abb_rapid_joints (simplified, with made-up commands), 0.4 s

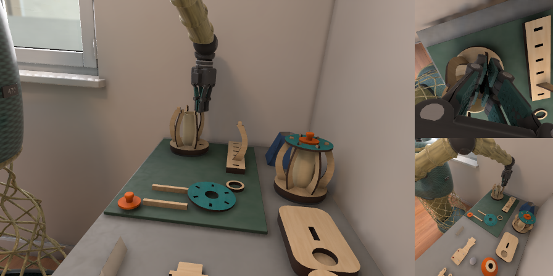R joints 119 -8 56 80 -51 -63 23, 706 284 171, 0 0 -100, 72 -69 0, 5. Torso joints 602. Camera 623 -708 389, 11 94 -32, 99 -9 7
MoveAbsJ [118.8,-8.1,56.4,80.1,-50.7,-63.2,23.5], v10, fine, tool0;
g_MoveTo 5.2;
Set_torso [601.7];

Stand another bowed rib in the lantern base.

MoveAbsJ [117.8,-8.4,55.6,80.3,-51.4,-61.8,23.8], v50, fine, tool0;
g_MoveTo 0.0;
